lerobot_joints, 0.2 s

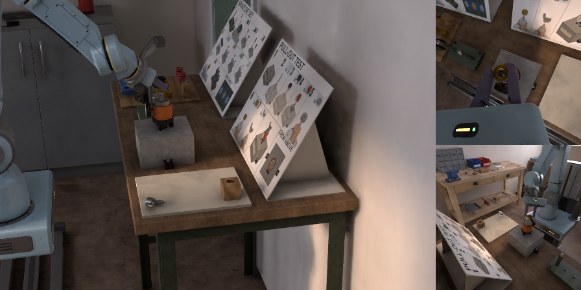R joints -6 1 -3 135 96 28 49, 486 96 199, 67 43 -60, 54 -84 1, 26. Torso joints 457. Camera 308 -1646 801, 16 90 -40, 98 -19 -2
{"j1.pos": -5.6, "j2.pos": 1.2, "j3.pos": -3.1, "j4.pos": 135.5, "j5.pos": 95.6, "j6.pos": 28.2, "j7.pos": 49.4, "grip.pos": 36, "t1.pos": 457.0}

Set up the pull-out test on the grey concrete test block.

{"j1.pos": -5.4, "j2.pos": 1.9, "j3.pos": -3.1, "j4.pos": 134.9, "j5.pos": 94.0, "j6.pos": 28.2, "j7.pos": 50.9, "grip.pos": 0, "t1.pos": 457.0}
